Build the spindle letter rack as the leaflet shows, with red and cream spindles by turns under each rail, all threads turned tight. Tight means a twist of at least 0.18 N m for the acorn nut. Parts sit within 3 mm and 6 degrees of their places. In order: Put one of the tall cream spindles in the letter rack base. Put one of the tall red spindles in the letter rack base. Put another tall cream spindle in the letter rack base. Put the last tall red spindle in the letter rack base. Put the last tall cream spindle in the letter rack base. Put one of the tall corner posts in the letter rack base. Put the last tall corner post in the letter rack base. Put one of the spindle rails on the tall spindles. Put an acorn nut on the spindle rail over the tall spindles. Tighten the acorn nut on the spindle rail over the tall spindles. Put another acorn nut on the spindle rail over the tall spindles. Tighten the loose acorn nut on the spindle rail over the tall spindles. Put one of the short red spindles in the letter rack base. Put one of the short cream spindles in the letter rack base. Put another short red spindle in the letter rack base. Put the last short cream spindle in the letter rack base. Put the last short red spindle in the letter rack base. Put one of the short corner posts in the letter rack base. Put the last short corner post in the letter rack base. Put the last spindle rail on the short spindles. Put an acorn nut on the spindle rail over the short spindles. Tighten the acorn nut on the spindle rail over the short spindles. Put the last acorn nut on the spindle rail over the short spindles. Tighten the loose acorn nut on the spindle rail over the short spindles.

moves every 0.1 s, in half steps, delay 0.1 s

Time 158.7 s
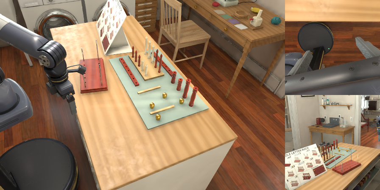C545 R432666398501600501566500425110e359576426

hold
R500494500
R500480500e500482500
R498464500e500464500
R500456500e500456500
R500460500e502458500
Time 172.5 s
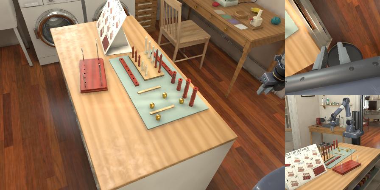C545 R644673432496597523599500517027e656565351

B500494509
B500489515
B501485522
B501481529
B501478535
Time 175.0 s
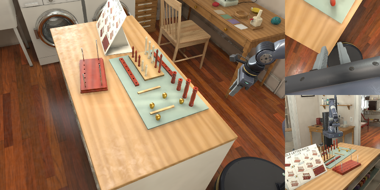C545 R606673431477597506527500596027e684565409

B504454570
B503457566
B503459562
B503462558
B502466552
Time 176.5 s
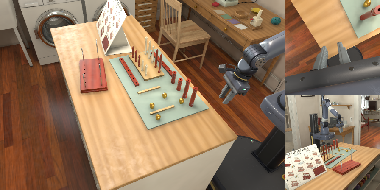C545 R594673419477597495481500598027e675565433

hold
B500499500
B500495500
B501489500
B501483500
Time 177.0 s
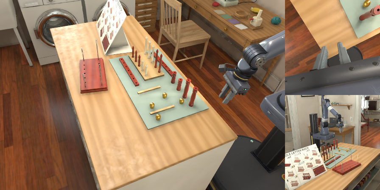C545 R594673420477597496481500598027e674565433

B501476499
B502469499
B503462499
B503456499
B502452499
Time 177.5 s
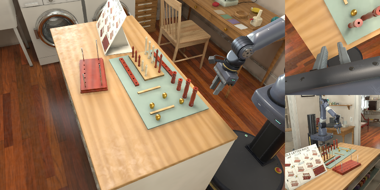C545 R586673435477597496482500598027e667565447

B503447499
B504442499
B504439499
B503436499
B503432499
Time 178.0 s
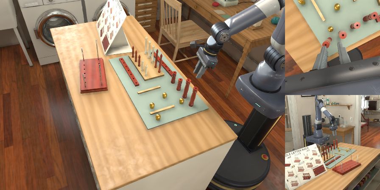C545 R569673466477597496482500598027e649565480

B504432498
B505428498
B504429499
B504429499
B504429499
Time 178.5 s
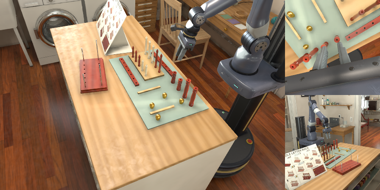C545 R550673501477597496483500598027e631565514

B504431499
B504433498
B504435498
B504439499
B503443499
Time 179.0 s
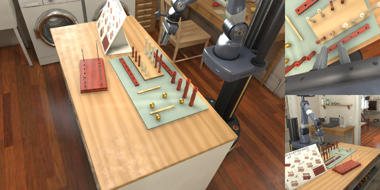C545 R534673531477597496483500599027e616565540

B503447499
B503452499
B502458499
B502464499
B502469500
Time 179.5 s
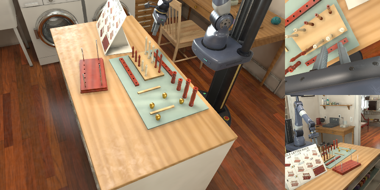C545 R521673557477597496484500599027e601565569

B501477500
B501483499
B501490499
hold
hold
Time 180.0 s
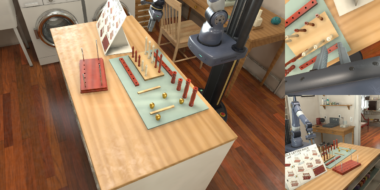C545 R517673564477597496484500599027e598565576

hold
hold
hold
E510500
E535500
E568500
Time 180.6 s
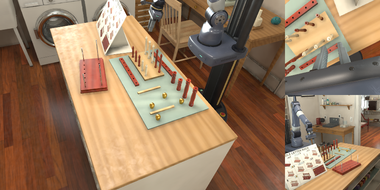C545 R517673564477597496484500599027e598565576

E599500
E617500
E619500
E602500
E570500
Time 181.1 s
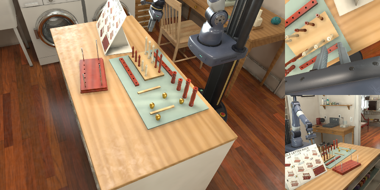C545 R517673564477597496484500599027e598565576

hold
hold
hold
hold
hold
hold
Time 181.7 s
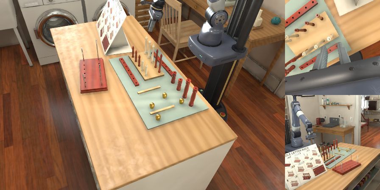C545 R517673564477597496484500599027e598565576

R500502500
R498518492
R497534482
R496526486
hold
hold
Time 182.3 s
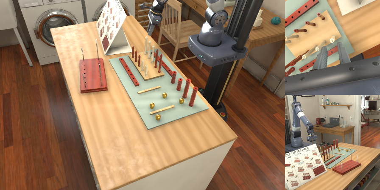C545 R516678561477597496484500599027e593566575

R502498501
hold
hold
hold
R501498503
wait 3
R488536497
R475570495
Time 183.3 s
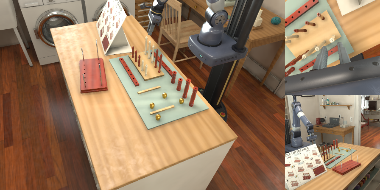C545 R516678561477597496484500599027e594566575

R475578495
R483568497
R491538499
R497512501
hold
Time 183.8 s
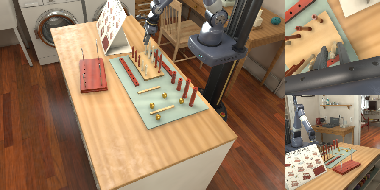C545 R511695560477597496484500599027e578572572

R502498501500500500473
hold
hold
hold
hold
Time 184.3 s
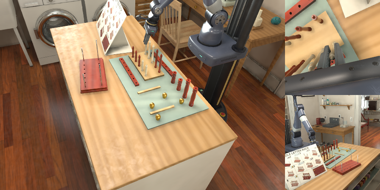C545 R511695560477597496484500599012e578572572

hold
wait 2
R502472501
R500444500
R496422495
R485416486
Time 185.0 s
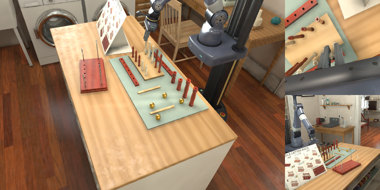C545 R511687560477597496484500599011e582570573

R461428468500498500500
R440448449
R424472435500498500500
R419492429500498500500
R417502428500498500500
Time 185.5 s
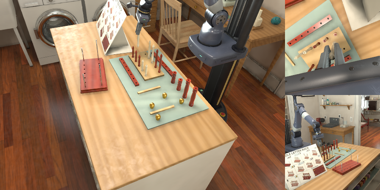C545 R493672546477597496482500598011e578573568

R418502429
R420502430499498502500
R418502429
R417502431499498502500
R417502428
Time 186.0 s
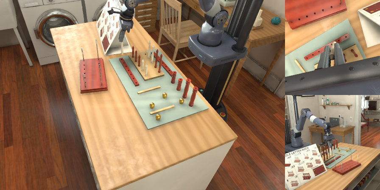C545 R472673528478597496481500598011e563585559

R423500434
R425500438499498502500
R438506448
R452516458
R470512476
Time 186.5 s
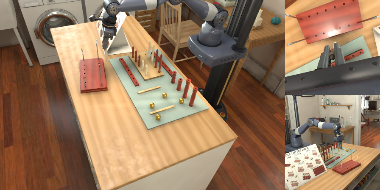C545 R451676510478597496479500598011e543616546

R491504492
hold
hold
hold
B500494500
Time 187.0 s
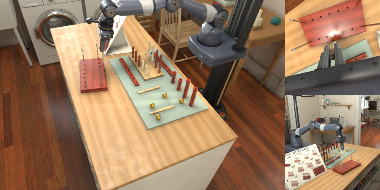C545 R450677509477597495479500598011e542619545

B501480500
B503465500
B503457500
B503457500
B502466500
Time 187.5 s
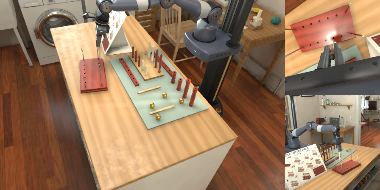C545 R442677523477597495479500598011e535619557

B501483500
R505498496502500501500
hold
hold
hold
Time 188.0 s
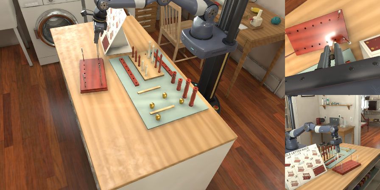C545 R439677529477597496479499598011e531620565

hold
hold
R501524503
R500548504
R500552504
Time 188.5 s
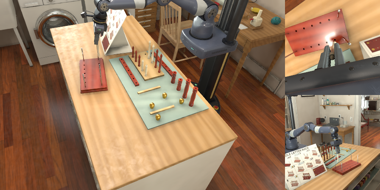C545 R439683529477597496479499598011e531620565

R501540503
R501520503
hold
R502498501
hold
hold
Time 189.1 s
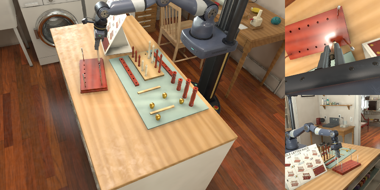C545 R439688530477597496479499598011e530621565

R502502501
R501508503
R501510503497500501500
R501510503
R502508501
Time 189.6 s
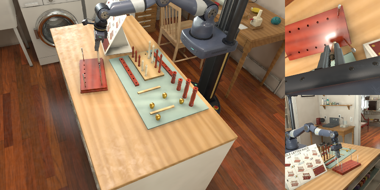C545 R439690530477597495479500598011e530621565

R502508501
R502508501
R501510503
R501510503
R502510501
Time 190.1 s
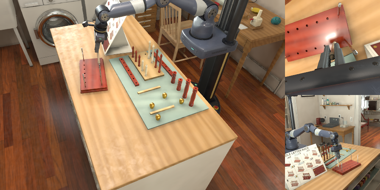C545 R439693530477597495479500598011e530622565

R502510501
R502508501
hold
hold
R502498501
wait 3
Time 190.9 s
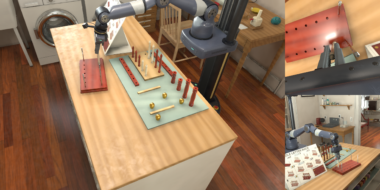C545 R439695529477597495479500598011e530623565

R502498501500500500513
hold
hold
R501498503
R501496503
R501482503
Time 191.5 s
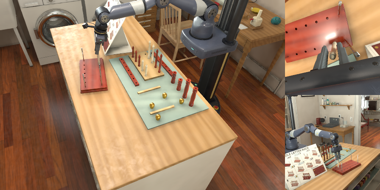C545 R439695529477597495479500598024e530623565

R503462502
R503442502
R505428503
R525424505499500502500
R549434508499500502503
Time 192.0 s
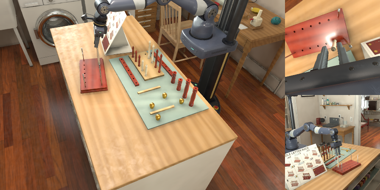C545 R439681530476597495479500598024e531619565

R575454507499500502500
R597482504499502502500
R608498501
R608504501501500503500
R606508501
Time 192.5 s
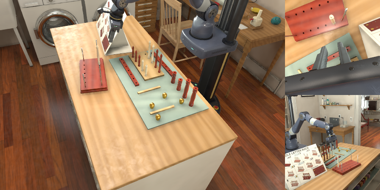C545 R463674530474596494480501598027e548592569

R607508500500502500500
R607506500500502500500
R606506501499502502500
R606506501499502502500
R604506500
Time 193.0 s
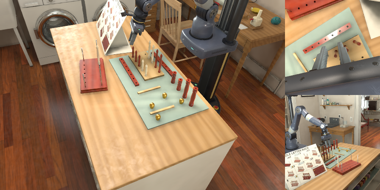C545 R495676529471596494482500598027e571575573

R607506500501502503500
R604506500
R604504500
R599506500499500502500
R582514499499502502500
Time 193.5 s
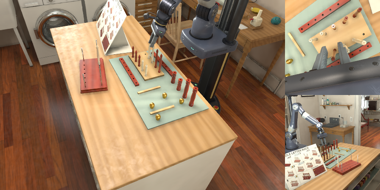C545 R521678528469595495483500599027e584568576

R554518499
R528514500
hold
hold
hold
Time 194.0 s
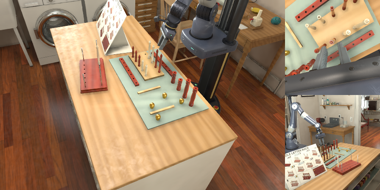C545 R531681527469595495484500599027e590567577

hold
hold
R499500502
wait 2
R489530498
R479558497
R477564496
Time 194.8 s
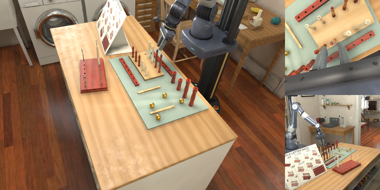C545 R530686527469595495484500599027e585569573

R483554497
R491530499
hold
hold
R501498503500500500472
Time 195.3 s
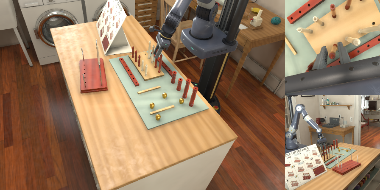C545 R526695526469595495484500599027e580572568

hold
hold
hold
hold
hold
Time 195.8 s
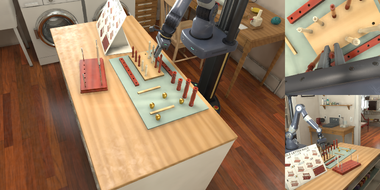C545 R526695526469595495484500599011e580572568

R501472503
R499442502
R496424502
R490418501500498500500
R470416499
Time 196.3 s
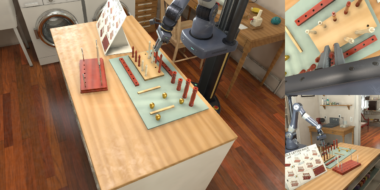C545 R526682526469595495484500599011e585569574

R448422498
R426448496
R409474493500498500500
R400500493
R398514492
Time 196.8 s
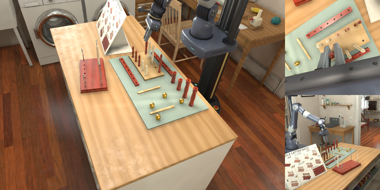C545 R504668525470595494482500598011e579570575

R400520493499498502500
R403520492
R402520494
R400522493
R400522493499498502500
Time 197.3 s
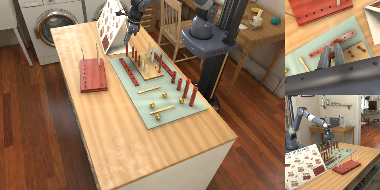C545 R476674523470595494481500598011e560583568

R401522491
R400520493
R403522492502498501500
R406526494
R413534494499498502500
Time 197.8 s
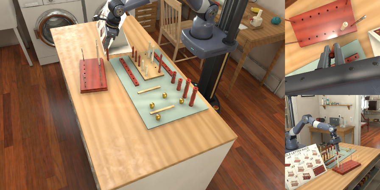C545 R449681520470595494479499598011e540606562

R440542495
R469546498
R491526499
R499508502
hold
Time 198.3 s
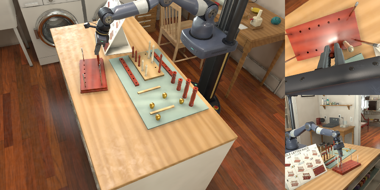C545 R440690520469595493478500598011e533619561

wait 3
R503498502
hold
hold
R502496501
hold
hold
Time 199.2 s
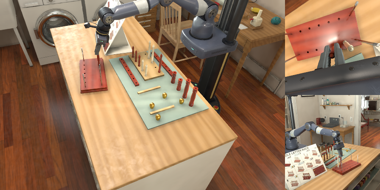C545 R440690520469595493478500598011e533619561

R502500501
R502504501498500499500
R502508501
R501508503
R501510503
R502510501
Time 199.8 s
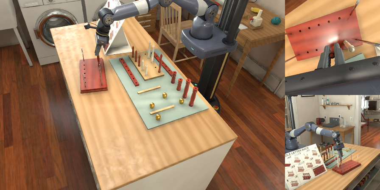C545 R440692520470595493478501598011e533619561

R502510501
R502508501
R501508503
R501508503
hold
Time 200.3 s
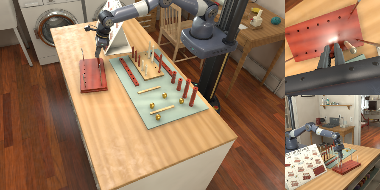C545 R440695520470595493478501598011e533621560

hold
R502498501
hold
hold
hold
R501498503500500500513
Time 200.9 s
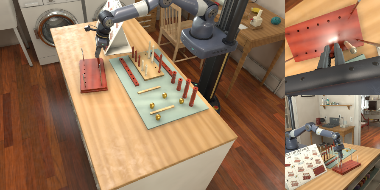C545 R440694520470595493479501598011e533621560

hold
hold
R502498501
R502494501
R502478501
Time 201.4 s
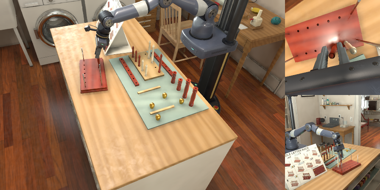C545 R440694520470595493479500598024e533621560

R502460504
R502440504
R511434504
R539456509
R571484518500500500503
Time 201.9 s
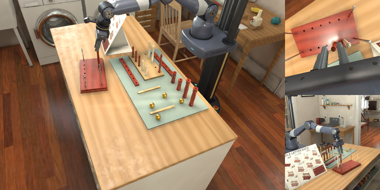C545 R442682520470595493478501598024e535616561

R593494524499502502500
R603494525
R607496527
R608498528501502498500
R609496527
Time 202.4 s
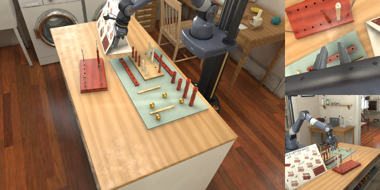C545 R471680526468595493480501598027e556586568

R607496527501502498500
R605496526501502498500
R607496527501502498500
R608496528501502498500
R608496528
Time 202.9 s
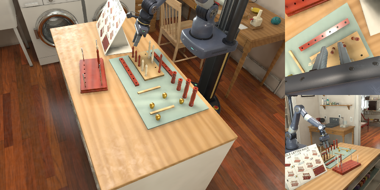C545 R498679532469595494482500598027e571574574

R603496525500502500500
R603496525
R582504522501502498500
R558514515
R530512508
